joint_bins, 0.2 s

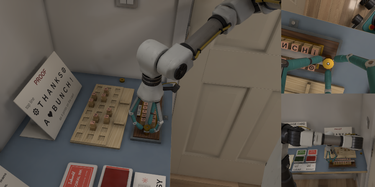R joints 66 65 -106 130 57 -70 -25, 380 -261 59, 0 0 -100, -13 99 0, 30, tips 0 -21 199, 19 11 199, -19 11 200. Torso joints 488. Base. Camera 138 265 691, 36 -68 -64, -86 -50 5

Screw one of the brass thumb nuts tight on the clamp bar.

128 128 128 128 128 128 128 43 128 130 128 127 127 128 129 127 128 128 128 128 128
